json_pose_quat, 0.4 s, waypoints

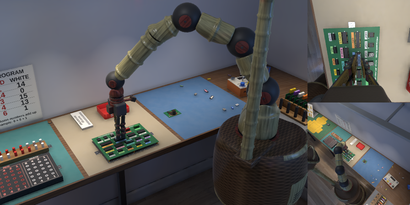R 556 328 49, 0 0 -100, 97 -26 0, 15. Base. Camera -520 1213 990, 60 -63 -49, -73 -69 -1
{"arm": {"position": [0.556, 0.328, 0.049], "rotation": [0.000, 0.792, 0.610, -0.001], "gripper": 0.015}, "base": [0.000, 0.000, 0.000]}

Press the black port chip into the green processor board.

{"arm": {"position": [0.556, 0.328, 0.050], "gripper": 0.000}}
